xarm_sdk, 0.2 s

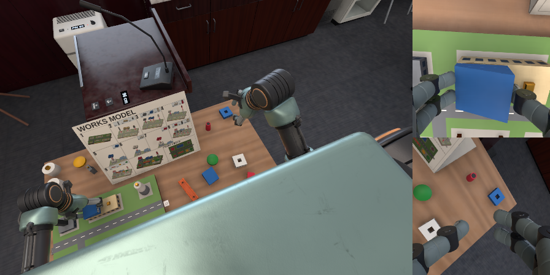R 424 -266 304, 45 0 -89, 77 -50 39, 27, tips 0 -23 145, 12 22 146, -12 22 146. L 359 347 81, 0 0 -100, 1 -100 0, 53, tips 0 35 145, 12 -35 146, -12 -35 146. Base. Camera 111 -24 830, 43 -18 -89, -38 -92 0
right.set_servo_cartesian([424.4, -266.2, 304.3, 156.2, -13.2, 62.6])
right.set_gripper_position(184)
right.move_thumb(0.0, -22.5, 144.8)
right.move_index(11.5, 21.8, 146.3)
right.move_middle(-11.5, 21.8, 146.4)
left.set_servo_cartesian([359.1, 347.1, 80.6, -179.9, 0.0, 0.5])
left.set_gripper_position(357)
left.move_thumb(0.0, 35.0, 145.3)
left.move_index(11.5, -35.1, 146.3)
left.move_middle(-11.5, -35.0, 146.3)
base.move(0.0, 0.0, 0.0)

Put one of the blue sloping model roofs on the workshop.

right.set_servo_cartesian([424.6, -266.3, 304.2, 156.2, -13.2, 62.7])
right.set_gripper_position(183)
right.move_thumb(0.0, -22.6, 144.8)
right.move_index(11.5, 21.9, 146.3)
right.move_middle(-11.5, 21.9, 146.4)
left.set_servo_cartesian([358.7, 347.7, 74.6, -179.8, -0.1, 0.4])
left.set_gripper_position(254)
left.move_thumb(0.0, 22.5, 142.5)
left.move_index(11.5, -24.4, 144.4)
left.move_middle(-11.5, -24.4, 144.5)
base.move(-0.2, -0.2, 0.0)
